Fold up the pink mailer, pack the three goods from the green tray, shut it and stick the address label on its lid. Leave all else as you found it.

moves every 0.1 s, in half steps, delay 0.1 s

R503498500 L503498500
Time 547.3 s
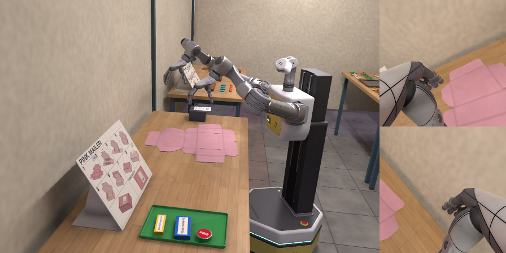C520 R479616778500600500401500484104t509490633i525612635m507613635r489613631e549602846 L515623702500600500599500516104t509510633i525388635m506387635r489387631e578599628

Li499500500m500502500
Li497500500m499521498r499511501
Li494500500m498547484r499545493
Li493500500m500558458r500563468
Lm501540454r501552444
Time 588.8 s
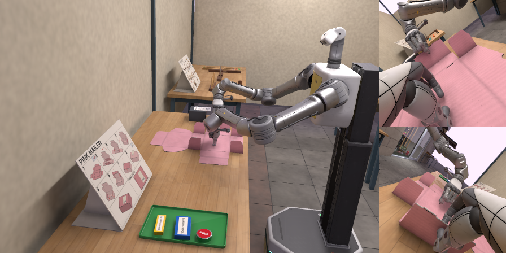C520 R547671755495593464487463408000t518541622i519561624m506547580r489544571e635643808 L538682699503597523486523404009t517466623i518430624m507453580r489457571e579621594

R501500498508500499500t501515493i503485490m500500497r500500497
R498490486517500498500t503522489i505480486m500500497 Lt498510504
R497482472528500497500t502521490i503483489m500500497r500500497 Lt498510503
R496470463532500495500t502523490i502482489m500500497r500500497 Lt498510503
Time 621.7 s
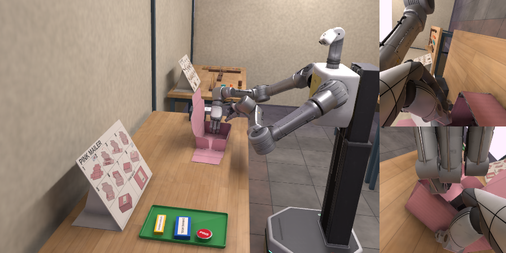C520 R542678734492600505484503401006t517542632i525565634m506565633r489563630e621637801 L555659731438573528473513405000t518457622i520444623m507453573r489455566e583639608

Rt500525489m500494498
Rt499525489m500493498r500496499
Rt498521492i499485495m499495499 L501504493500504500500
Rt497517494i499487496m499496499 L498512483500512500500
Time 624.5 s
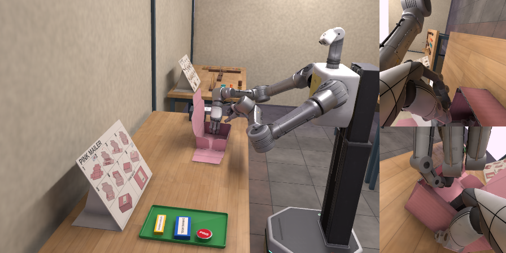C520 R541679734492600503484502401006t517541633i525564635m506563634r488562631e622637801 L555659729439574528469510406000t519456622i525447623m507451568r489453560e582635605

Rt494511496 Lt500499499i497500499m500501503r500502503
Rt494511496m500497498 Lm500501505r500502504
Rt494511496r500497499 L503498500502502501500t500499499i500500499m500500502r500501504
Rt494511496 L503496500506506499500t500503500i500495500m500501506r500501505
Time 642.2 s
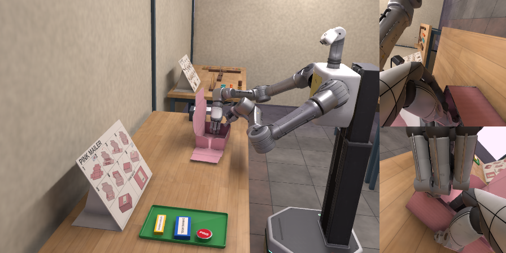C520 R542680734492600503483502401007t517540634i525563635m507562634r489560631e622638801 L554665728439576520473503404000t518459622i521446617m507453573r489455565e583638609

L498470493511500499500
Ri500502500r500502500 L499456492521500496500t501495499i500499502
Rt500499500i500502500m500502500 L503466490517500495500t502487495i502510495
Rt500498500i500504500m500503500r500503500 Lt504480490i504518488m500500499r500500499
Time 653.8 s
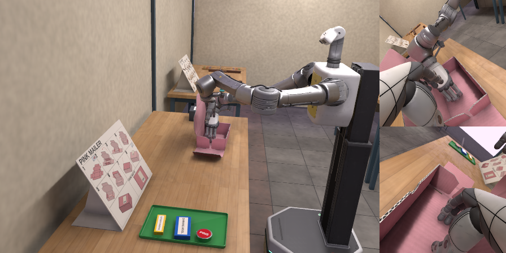C520 R536680707500600500476500403041t514523634i525580636m507581635r489581632e610638783 L527637673500600502476502403100t509507634i524390636m506391636r488393631e576585585

L475500400517500501500t502490500i500510500m500511500r500510500
Rt500499499e498502496 L472502395518500499500t502491500i500510500m500511500r500510500e530518453
Ri500501500 L472506395518500499500t502491500i500510500m500511500r500511500e527520460
Ri500501501 L474514399517502498500t502490500i500510500m500511500r500511500e520520472
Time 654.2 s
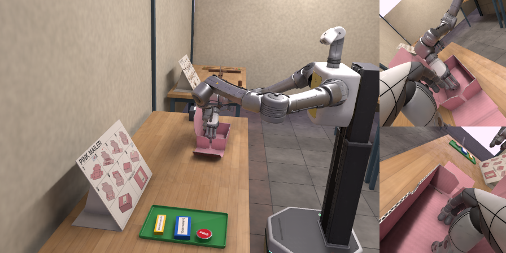C520 R536680707500600501476501403041t514522634i525579635m507580635r489581632e610638783 L522638652500599515476514404073t511494634i524403636m506406635r488407631e583589573

Rt500499501m499501501 L476522399517502498500t502490500i500510500m500510500r500505500
L479538411517500498500t501491500i500510500m500505500r500505500
Ri500502501 L484564431517500498500t500497500i500504500m500504500
L492584462516500500500t500497500i500504500r500503500
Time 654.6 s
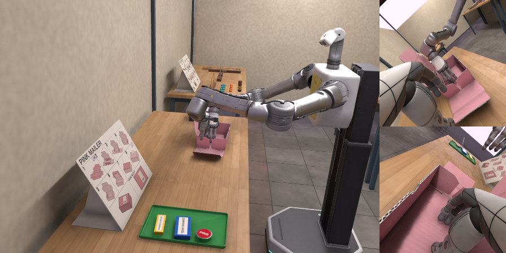C520 R536680707500600500476500403043t514521634i525579635m506580635r489581632e609639783 L517644633501596528476528407050t513482634i524416636m506416635r488416631e587594567

Rm500501500 L500592497516500500500e494560521
L506584521513500500500t500490499i500507499m500503500e491550524
Ri500503500 L507568529t500499500i500501500m500501500e495542522
Ri500503500m501501500 L507544523
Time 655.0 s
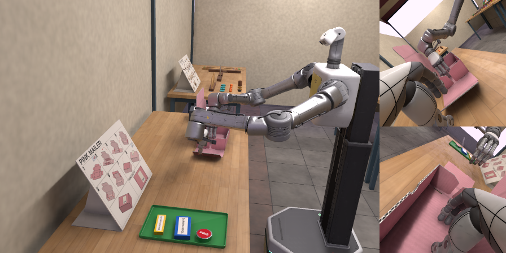C520 R536680707500600500476500403043t514521634i525579636m506580635r489581632e609638783 L516662632501592539475538411040t514477634i524421635m506419635r488418631e588606570

L504518511m500499500
hold
hold
Rm500500501
Rt500500499
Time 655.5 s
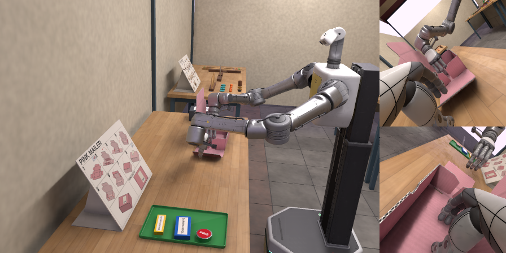C520 R536680707500600501477500403042t514522634i525580635m506580635r489581632e609638783 L517666634501592538475537411045t514480634i524419636m506419635r488418631e588610571

L500498503
hold
Ri500503501
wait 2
R503516503t500500501i501504501 L510506516505500494500t501496500i500504500m500503500r500503500
R503518503 L517512529512500489500t501495500i500506500m500505500r500505500
L518518535514500486500t501495500m500505500r500505500
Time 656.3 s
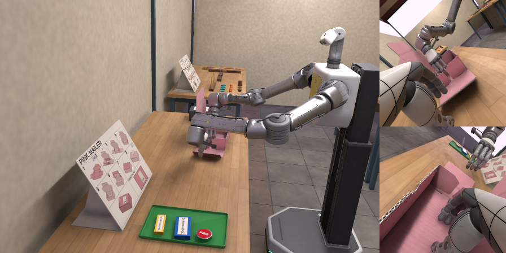C520 R536680707500600500476500403042t514521634i525579635m507580635r489581632e609638783 L518667637504591541476540412041t514478634i524422636m506420635r488420631e587612572

Rm500501501 L518518535515500484500m500501500r500506500
Ri500505501 L515520538518500487500t501485497i500509498m500504499r500505500
L513518541522500492500t500499500i500504500m500503500r500502500
Rt500499500 L508512538513500497500t500499500i500505500m500505500r500503500e494518521
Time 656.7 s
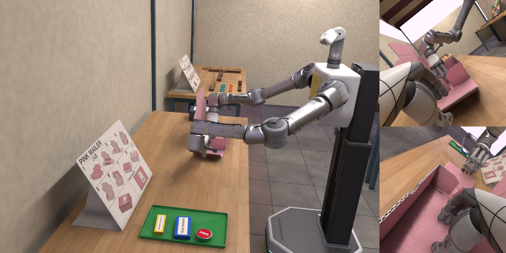C520 R536680707500600500476500403042t514522634i525579635m507580635r489581632e609638783 L521671643512586550481551416030t515471634i524427635m506424635r488426631e587617576

L508502532497500500500t500501502i500503501m500504501r500505500
Ri500506501 L509492528483500505500t500498501i500505500m500505500
Rm500502501 L508490525477500507500t501496500i500505500m500505500r500505500
L505490522474500507500t500500499i500506500m500505500r500505500
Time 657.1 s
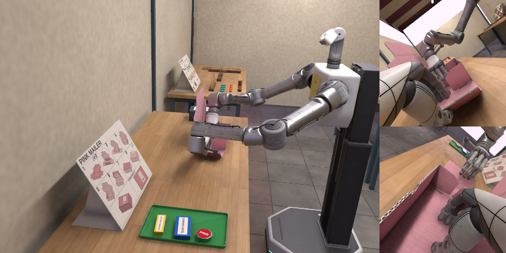C520 R536680707500600500477500403042t514521634i525579635m507580635r489581632e609638783 L523672650512586550481552417022t515470635i524433636m506430636r489431631e586618577

Ri500507501 L504492521474500507500t500501500i500505500m500505500r500505500
L503492518478500505500i500506500m500505500r500505500
L504494514483500505500i500506500m500505500r500505500
L502496510487500503500i500505500m500505500r500505500
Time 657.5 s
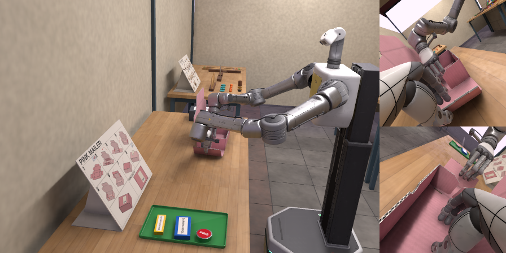C520 R536680707500600500477500403042t514522634i525579635m506580635r489581632e609638783 L524671654508594534479535409017t515471635i525440636m506436635r489437631e585611575

L502496507490500502500m500505500r500505500
Lm500505500r500505500
Ri501508501 L502498504496500502500t501488498i499506498m500502499r500506500
Rt500498500 L506488515487500503500t502477493i498511495m500503497r500505500
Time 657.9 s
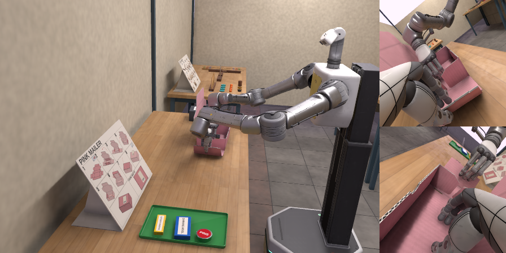C520 R536680707500600500477500403042t514522634i525579635m506580635r489581632e609638783 L524670655506596527478528407011t515471635i525445636m506443636r489443631e584609575

L507474529478500505500t504467487i496516492m500506495
L510464536472500506500t503468485i496517491m500507496e476442520
Ri500508502m500502502 L510460536471500507500t503469486i494519490r500507497e476440524
L509458533474500507500t503470486i492520490m499505498
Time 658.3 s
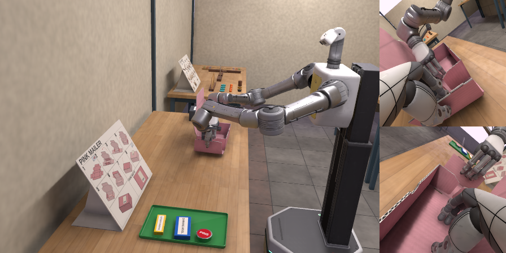C520 R536680707500600500477500403043t514521634i525580635m507580635r489581632e609638783 L525665660503599511477511403000t517461633i526448635m507447632r488447632e580598578

L509458528478500505500t503471487r501508496
R503520503t500501500i500508501m500502501 L507460526485500503500t503470487
Ri500509501 L509460530489500501500t503470487
L510462539489500504500t503469486r500506497
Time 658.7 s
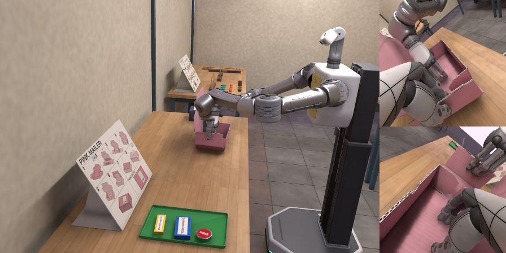C520 R536680707500600500477500403044t514520634i525580636m507580636r489581632e609638783 L526658665500600497477497403000t517462633i525449635m506447632r489448632e578592581

Ri500509500 L512468546486500504500t503469486
L514474555483500505500t503470486i494521489
L516476567479500506500t503470486e474466564
Rm499501501 L518484571477500507500t503470486
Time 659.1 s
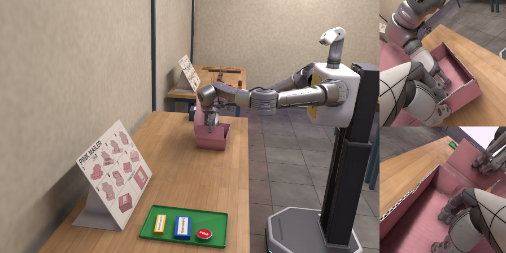C520 R536680707500600500477500403044t514521634i525581635m507581635r489581632e609638783 L529652675497599486477485404000t517462633i524448635m506447633r489448632e573585592

Ri500507501m499501501 L516496569478500505500t501478491i496516492m500504498r500505498
L513500551486500504500t500492498i499506498m500501500r500502499
Rm500500501 L509496530497500503500t500501500i500499500m500499500r500500499
L504478511511500499500r500499500
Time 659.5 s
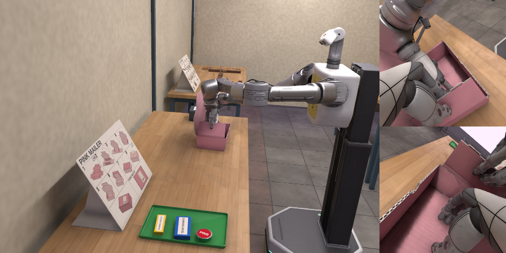C520 R536680707500600500477500403044t514521634i525581635m506581635r489581632e609639783 L531653686494596473478472407000t516463633i524449635m506447633r488448632e569583602

L499466494519500495500i500498501m500498500r500498500
Rt500501500 L493452474526500493500t501497499i501496501m500498500
Ri501506501 L491442457532500492500t500500499i501494501m500497500r500497500
Rm499499501 L485446439532500492500t499504500i500492499m500491501r500492500e528500430
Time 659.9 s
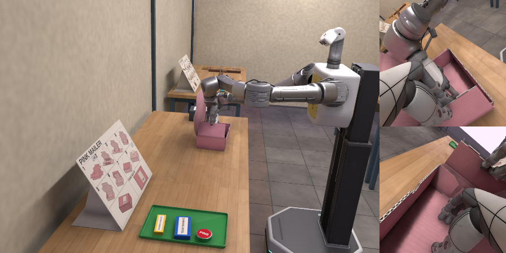C520 R536680707500600500477500403044t514521634i525581635m507581635r489581632e609639783 L531646686496599485477484404002t516465634i524448635m506445633r488446631e571583597

L482462424528500491500t499508501i501481501m500487502r500489500
Ri500505501 L477482417522500495500t498510501i501481500m501485502r500486500
L472500413518500497500t498511500i501482500m501486501r500485500
L470510404517500498500t498511500i500487500m500487501
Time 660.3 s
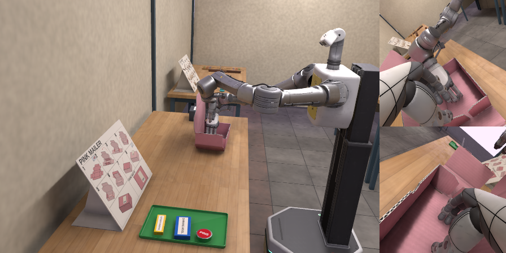C520 R536680707500600500477500403044t514521634i525581635m506581635r489581632e609639783 L528637672500600505477505403023t515472634i525433635m506432635r488435631e578584582

Rm500499500 L469516398518502499500i500491500r500489500e528528456
L470524394518502499500t499503500m500495500r500492500e527526460
L472530395518500499500t500499500e524532470
L475544403518500499500e520546478
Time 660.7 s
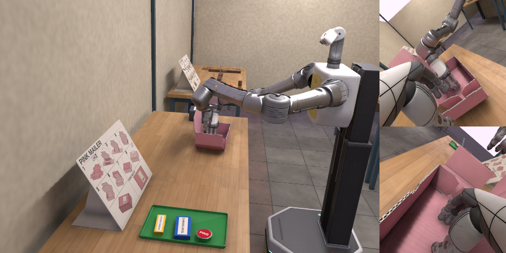C520 R536680707500600500477500403043t514521634i525580635m506580635r489581632e609639783 L521640651501598519476519405047t513482634i525419635m506419635r488420631e584590571

Ri501505500 L478560416518500499500t500498500e512548492
L489582450518502499500e502562507
Ri501505501 L494590485517502501500e499562517
L503584513510500500500e496554520
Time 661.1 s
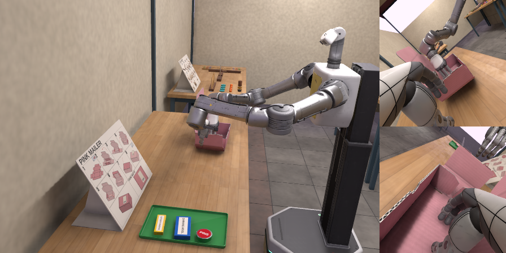C520 R536680707500600500477500403043t514521634i525581635m506580635r489581632e609638783 L517655634501593536476535409045t514480634i525419635m506418635r488418631e588604569

L507562523
Rm500500501 L506532518500500500500
hold
hold
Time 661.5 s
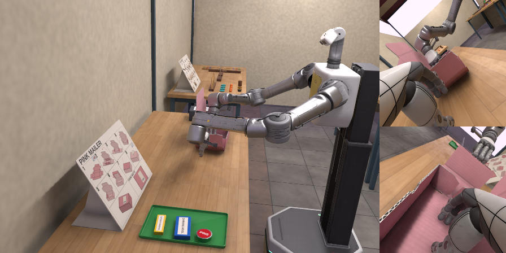C520 R536680707500600500476500403043t514522634i525581635m506580635r489581632e609638783 L518666637501592539476538411045t514480634i525419635m506418635r488418631e587609571

hold
Rt500500501i501505501m501500501 L508494535510500498500
L514488565522502495500
L519474582529504493500e490526525
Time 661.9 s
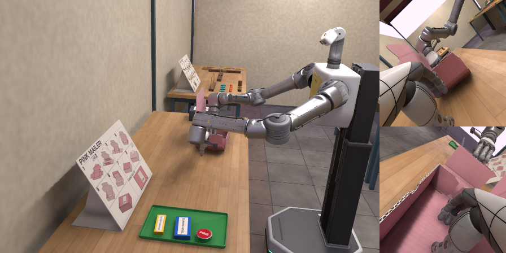C520 R536680707500600500476500403042t514522634i525581635m507580635r489581632e609638783 L519666641502590543476542413045t514480634i525419635m506418635r488418631e587610571

Rt500499500i500504501 L519464582529502493500e495532522
L521460586518502497500e496532520
L522468590508500499500e496520517
L523480593e488506521
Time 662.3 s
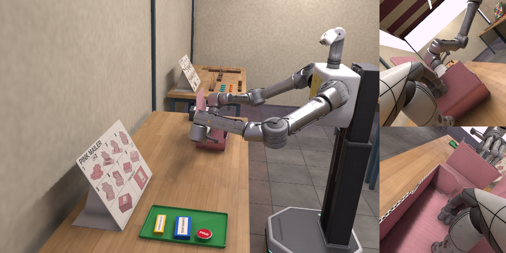C520 R536680707500600500476500403042t514521634i525580635m507579635r489581632e609638783 L523658660506582557476557421045t514480634i525419635m506419635r488418631e587616575

Rm500501501 L522494590500500500500t500499500r500501500
L522512582494500501500
L520526568489498504500t500499500i500501500m500501500r500502500
Rt500499499m500502500 L514532547479498506500t500497500i500502500
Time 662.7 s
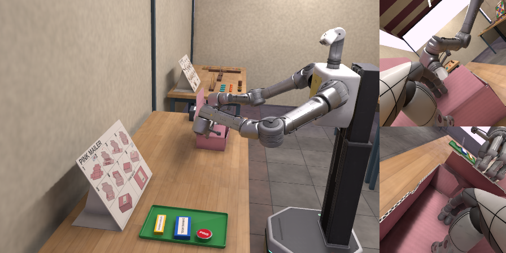C520 R536680707500600500476500403042t514522634i525580636m507580635r489581632e609638783 L527659677506583555476555420044t514479634i525419635m506419635r488419631e584617579

L507534526471498507500t501491499i500505500m500502500r500503500e482468516
L504536514464496510500t501482496i499509499m500505499
L504550511461496510500t501481496i499509499m500506499r500505500
Rt500500501i500501501 L502560510460496509500t501486497i499505500m500503499
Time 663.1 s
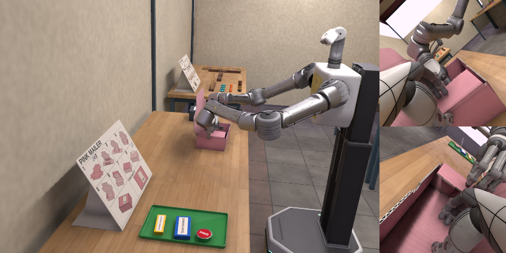C520 R536680708500600499476499403042t514522633i525584636m507576635r489580632e610639783 L529664681499594534476533409034t515474633i525426634m506424634r488422631e580608583

Rt500499501i500499501m500506501 L501566511460496509500t501486497i499504500m500501500
Rm500506501 L501552511460496511500t500490498i500503500m500501500r500502500
L504536508460496511500t499493499i500506499m500502500r500503500e474456538
Ri500502501 L507532511461498510500t499492499i500507499m500500501r500504500
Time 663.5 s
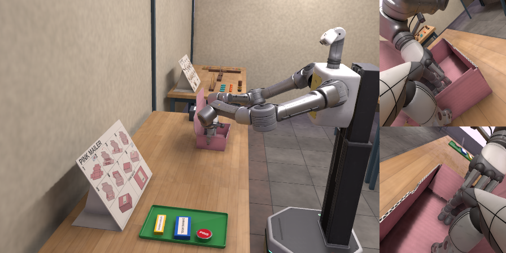C520 R536680707500600500476500403043t514521634i525582636m507579635r489581632e610639783 L528673681492599507478505403022t516467632i524429634m506429633r488426631e575601588

Rm499505500 L507534511462498508500t500489497m501500500r500504500
Ri501498500 L506532502486502502500t501487497i499506499m501500500r500504500
Ri501497500m499511501 L505524497514506496500t501485496i499506499m501500500
Ri501496500m499512501 L505522491526506493500t501484496i499506499r500502500
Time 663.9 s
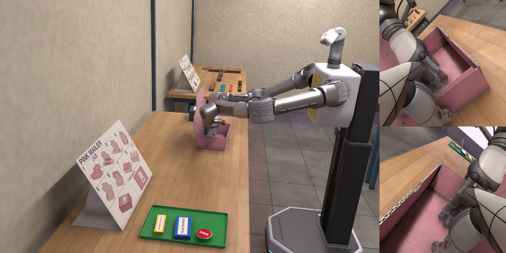C520 R536680708499600499477499403042t514522634i524584636m507575635r489581632e610639783 L528676681491600499479497402016t516466633i524433633m505433633r488431631e574598592

Ri501496500m498511500 L506516489529506493500t501483495i500507499m501500501r500502500
L505512491532506492500t501483495i500508498m501502500r500502500
L503512490535506492500t501483494i499510497m500504499r500503500
Rm500501501 L502512488532506492500t501482494i499511496m500506498r500504499e522556492
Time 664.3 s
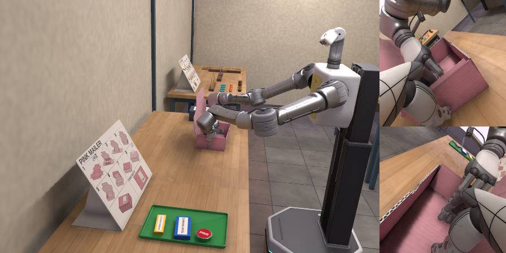C520 R536680707500600500476500403048t513519634i525581635m505586635r489581632e609639783 L527677680496597523477521405013t517462632i524433634m506432634r488432632e578608586

Rt500500501i501501501m500502501r500503500 L503510490525504494500t501483494i499513496r500506498e514542498
Ri501502501 L504508498501502498500t501483494i499514495m500507497e498502506
R505516504t500499500m501501500r500502500 L506506502478498502500t500483494i498515495m500508497r501507498e484468510
R505496504m501500501 L508504506464496507500t500483494
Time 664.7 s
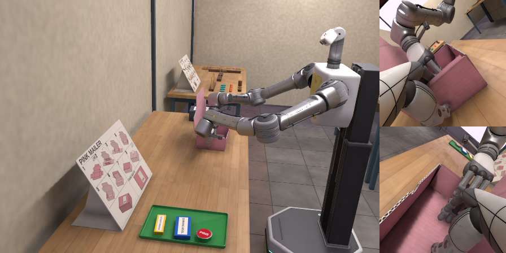C520 R536680707500600501476501403048t513520635i525580636m506587635r489583632e609638783 L527678679499595531476530408009t517459631i524434634m506434634r488433632e581615584

R505470504502500501500t501504499i500498500m501500500r500498500 L508506506462496508500t500482493m500507497
R504442501502498514500t501506500i499493500m500495500r500495500 L508506506462498508500t501479492i499514495m500507497
R507428501501498524500t501505500m500494500r500495500 L508506506465498508500t501478491r500504499
R510422500502496530500t501504500i500494500m500495500r500494500 L506506505478498505500t501477490i499513495
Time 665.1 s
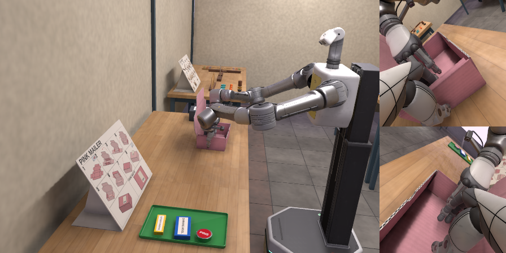C520 R536670707491600502477500403039t514524634i525576636m506583636r489579632e610636786 L528678680492600503477501403004t517459632i524439633m507438632r489438631e575601589

R514420501499496533500t501504500i500493500m500495500r500494500 L504506501t502475489i498514495m499506498
R528426500499496533500i500493500m500494500r500494500 Lt502473488r500503499
R542440495499496533500t501504500i500493500r500494500 Lt502472488i498515494m500506498
R541464471501496534500t501504500i500493500m500494500r500494500 Lt502472488m500507498
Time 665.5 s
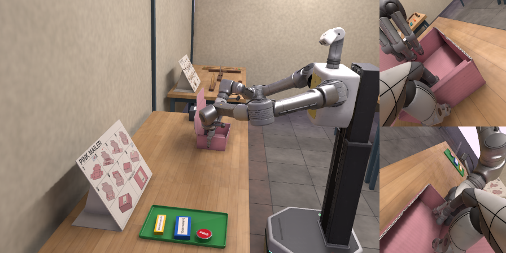C520 R541655707467595501480494402027t515528634i525568636m506576636r489572632e614635794 L528678680491600499477497403004t517458632i524439634m506438633r489438631e574599590

R532488441501496534500t501504500i500493500m500494500r500494500 Lt502472487
R520504424499496533500t501504500i500493499m500494500r500494500 Lt502472487
R510508418498496534500t501504500i500493499m500494500r500494500 Lt502472487m500507497
R504512418498496534500t501504500i500494500m500494500r500494500 Lt502472487
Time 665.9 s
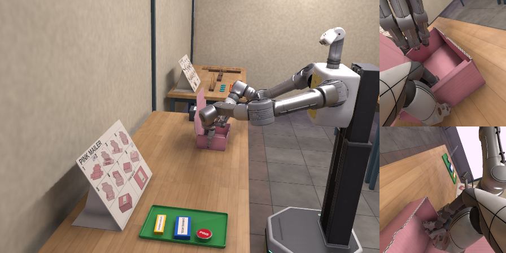C520 R544653695448585500484490402016t516532634i525560636m506569636r489565632e616642789 L528677680491600499477497403003t517458632i524439634m506439633r489438631e574599590

R502510422499496533500t501505500i500496500m500494500r500494500 Lt502472487
R501508432501498521500t501505500m500494500r500494500 Lt502472487
R500506446500498510500t501505500m500494499r500495500 Lt502472487
R501502470499500504500t501505500m500494499 Lt502472487
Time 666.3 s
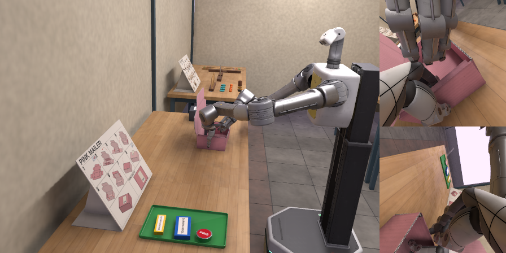C520 R544654679433574499488488401004t516538634i525555635m506562636r489558632e617652776 L528677680491600499477497403003t517458632i524439634m507439633r489438631e574599590

R502500491t501505500m500495500 Lt501472487
Rt501505500m500496500 Lt501472487
Rt500502500m500501500 Lt501472487
Rt501514495i498492497m500497498 Lt501472487
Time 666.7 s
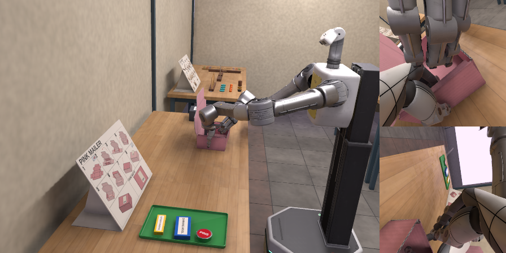C520 R543655676432573499488487402000t517543635i525555636m506556635r489555632e616653773 L528678680491600499477497403003t517458632i524439634m507439633r489438631e574599590

Rt503526488i496485493m500493496 Lt501472487
R500502503504506498500t503528486i496484492m499492496 L503506500t500479491i499511496m499505498r500501500
R499508504512516492500t502518493i498488495m499496499 L503504500t499484494i499508497m499503498
R497512503517518488500t501507497i501493497m500499500 L503504500t499488496i500506498m500503499r499500500
R498512499518512491500t500498500i501497499m501502501 Lt498491497i500504499m500502499
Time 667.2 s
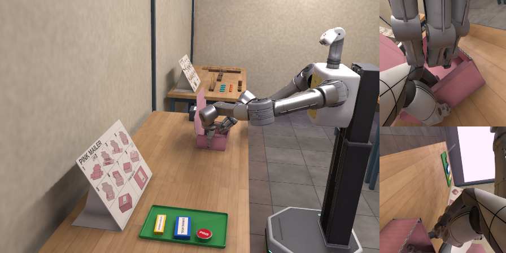C520 R543656677435576507481493402000t518548633i525556636m506553634r489555632e614652769 L528677680491600499477497403004t517459633i524439634m506438633r489438631e574599590

R501510498514504496500i500498499 Lt498493498i500503499
Lt498494498m500501499
Lt498495498i499502499r501499501
L503502500t498495499r501501500
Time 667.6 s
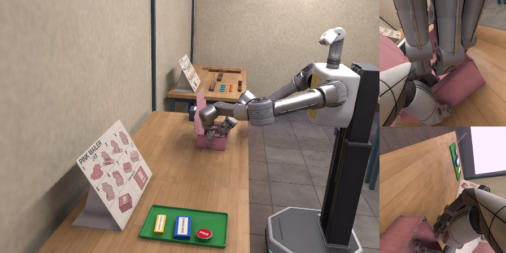C520 R543658677438577515478501402000t518545633i526556635m507554634r489555632e612650767 L528678680491600499477497403005t517460633i525439634m506438633r488438631e574599590

L503502500t498495499i500501500m500500501
R503502503503500500500 Lt498496499
R503508505 Lt498495499
R502514504503500500500 Lt498495499i500502500m500502500
